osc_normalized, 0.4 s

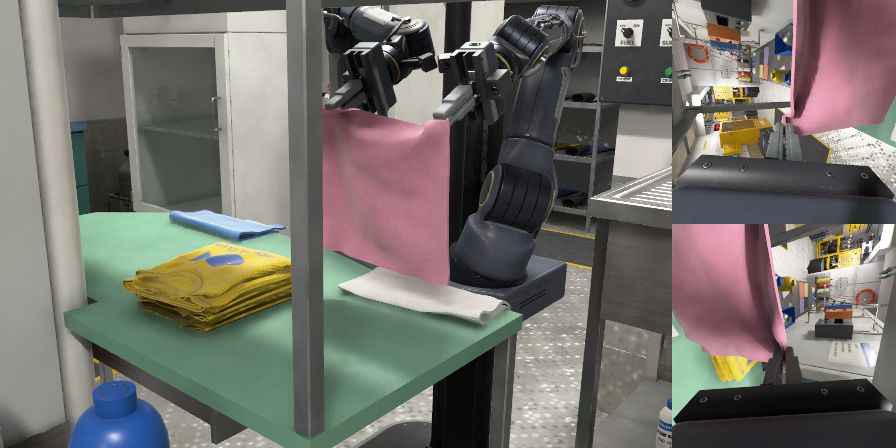R 404 59 1165, 90 0 -43, 43 0 90, 4. L 406 264 1166, 90 0 -44, -44 1 -90, 3. Base. Camera 1218 802 1267, -71 -65 -26, -67 74 0

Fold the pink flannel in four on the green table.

[-0.067, -0.293, -0.004, -0.002, 0.105, -0.007, 1.00, -0.073, -0.277, -0.004, -0.002, 0.105, 0.007, 0.99, 0.000, 0.000, 0.000]
